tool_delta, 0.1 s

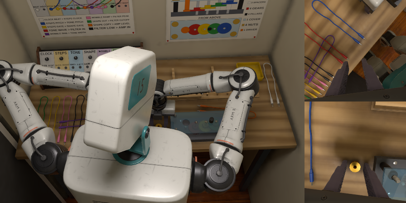R -6 1162 678, 0 100 0, 100 0 -5, 44. L -192 1030 608, 0 100 0, 75 0 -66, 36. Base. Camera 1178, -2 82 57, 100 3 0

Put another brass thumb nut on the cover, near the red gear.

R500500500500500500456 L500500500500500500500
